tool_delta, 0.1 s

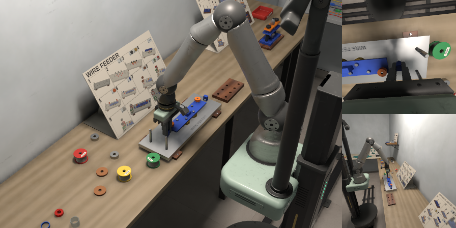R -18 1139 1302, 0 100 0, -57 0 -82, 13. Base. Camera 1201, 0 63 78, 100 0 0

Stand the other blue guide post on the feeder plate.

R499499503500500500487
